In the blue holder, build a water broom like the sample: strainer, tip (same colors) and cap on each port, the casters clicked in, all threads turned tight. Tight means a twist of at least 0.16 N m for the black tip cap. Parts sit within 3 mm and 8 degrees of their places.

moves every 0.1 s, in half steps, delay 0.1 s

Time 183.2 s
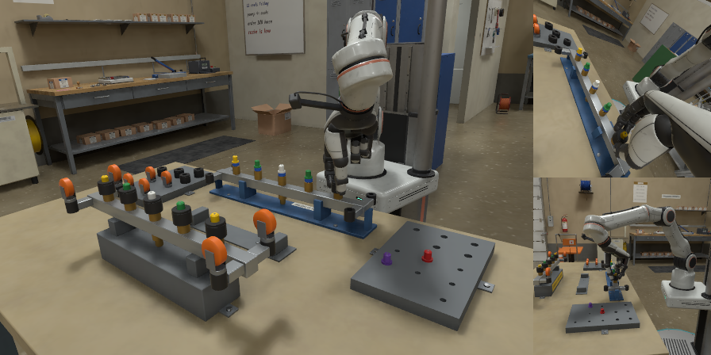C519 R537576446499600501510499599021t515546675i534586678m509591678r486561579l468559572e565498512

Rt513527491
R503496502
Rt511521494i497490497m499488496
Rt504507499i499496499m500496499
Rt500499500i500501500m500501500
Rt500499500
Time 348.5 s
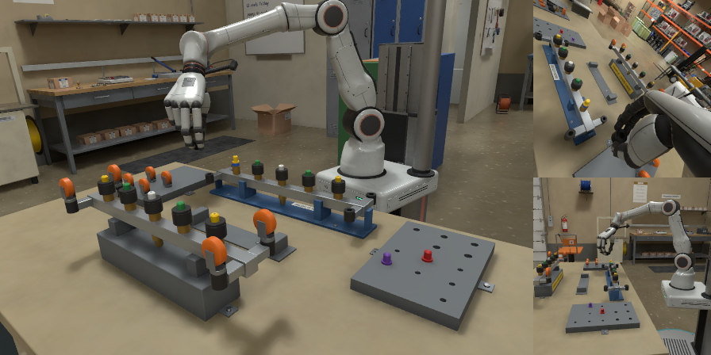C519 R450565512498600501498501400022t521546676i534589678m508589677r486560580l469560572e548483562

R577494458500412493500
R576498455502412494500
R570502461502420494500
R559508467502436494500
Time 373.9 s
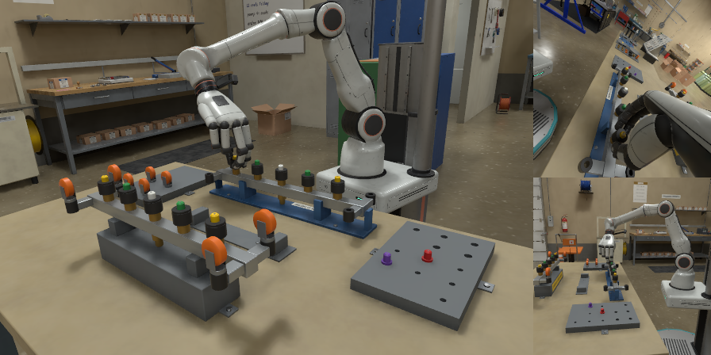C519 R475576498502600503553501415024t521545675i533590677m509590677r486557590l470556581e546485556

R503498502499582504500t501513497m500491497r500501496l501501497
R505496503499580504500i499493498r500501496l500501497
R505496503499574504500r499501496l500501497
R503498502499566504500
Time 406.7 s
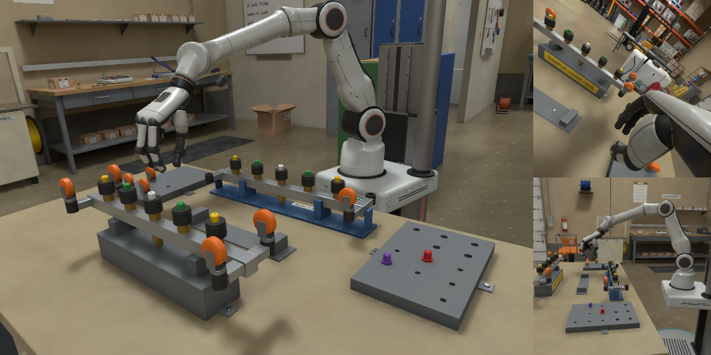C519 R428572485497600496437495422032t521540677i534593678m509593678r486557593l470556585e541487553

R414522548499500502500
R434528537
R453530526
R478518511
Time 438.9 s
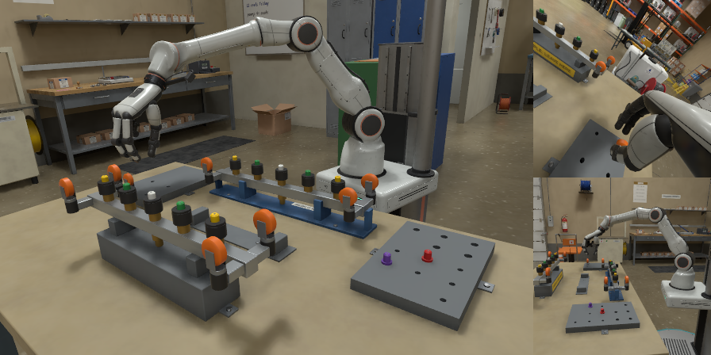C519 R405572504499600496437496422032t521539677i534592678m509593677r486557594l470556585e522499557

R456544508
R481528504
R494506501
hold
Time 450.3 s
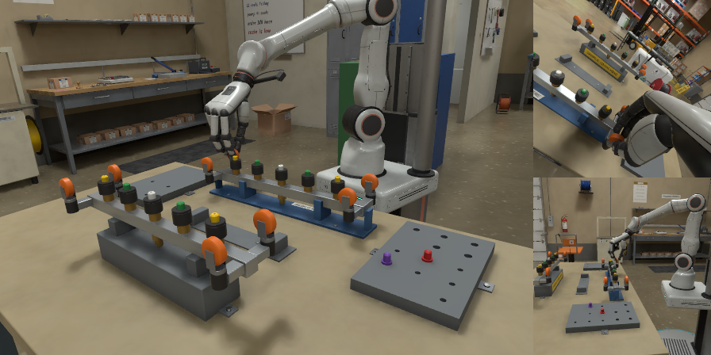C519 R472572517498600498438497421014t520548676i534583677m509584678r485561579l469559572e586478569

Rt501488500i500512500m500511500
Rt501485500i500516500m500515500r500497508l501497507
R499496502t500483500i500517500m500517500r500498505l501498505
R499476502i500512500r501496506l502497505
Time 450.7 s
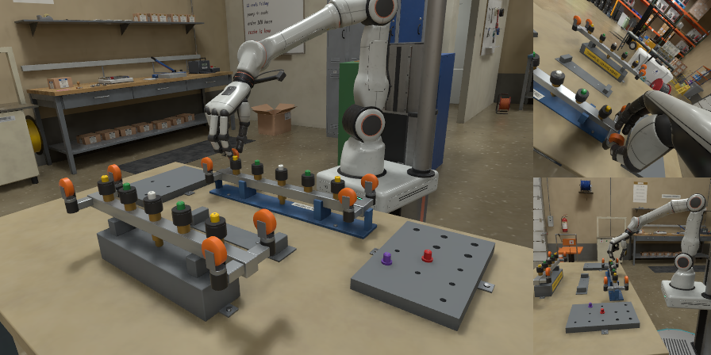C519 R472572517498600498438497421042t521534676i534598677m509598678r486558585l469557577e586478569

R500452500r500498505l501498504
R499430502
R495418504r500500503l500500502
R487414508501500498500r500501502l500501502
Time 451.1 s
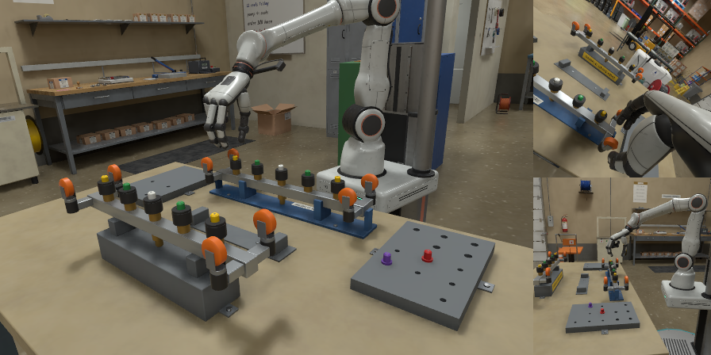C519 R471563517498600498438497422060t521526676i534607677m510607678r486556591l470554582e588478570

R479414510r500501502
R467420516502500497500r500501502l501501502
R457432521503500495500
R454458522
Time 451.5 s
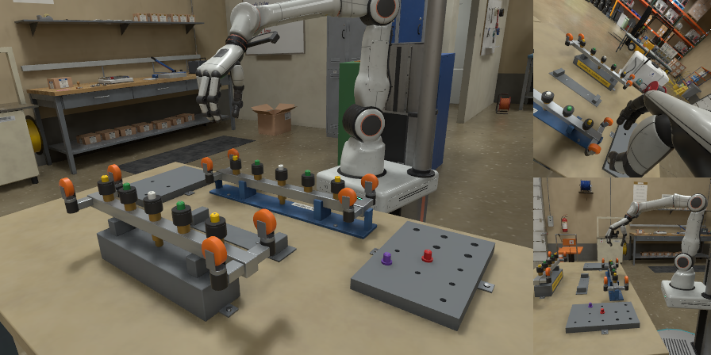C519 R466543520499600499438499422060t521525676i534607677m509607678r486557594l470555584e584478568

R459482521502500497500
R478498511
R492500504
hold
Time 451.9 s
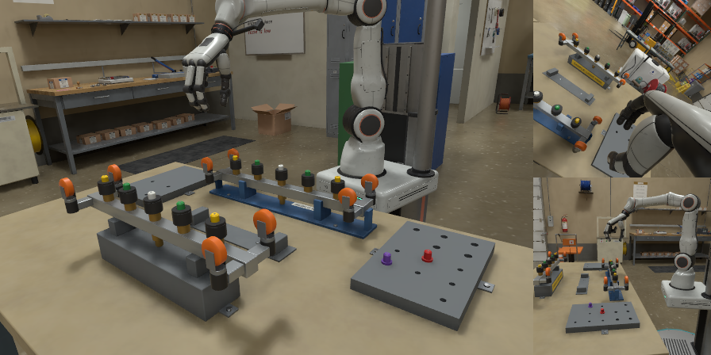C519 R459539523501600500438501422060t521525676i534607677m509607678r486557594l470555585e577477567

hold
hold
hold
hold
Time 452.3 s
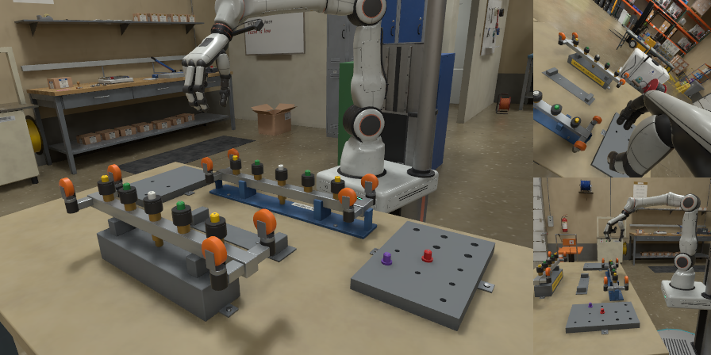C519 R459539523501600500438501422060t521525676i534607677m509607678r486557594l470555585e578477567

hold
hold
hold
hold
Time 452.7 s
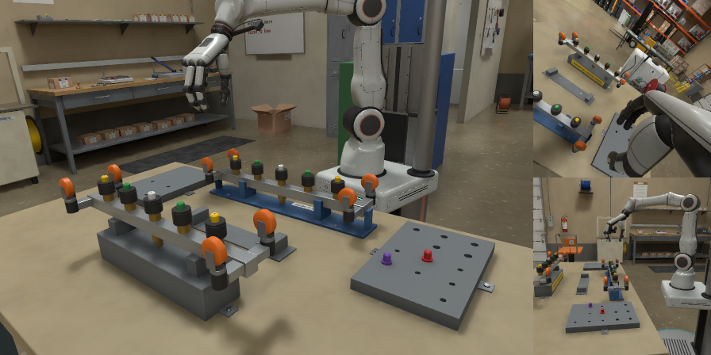C519 R459539523501600501438501422060t521525676i534607677m509607678r486557594l470555585e578477567

hold
hold
hold
hold
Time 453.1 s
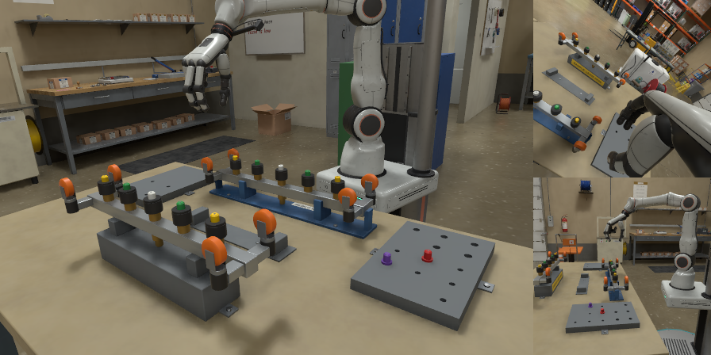C519 R459539523501600501438501422060t521525676i534607677m509607678r486557594l470555585e578477567

done
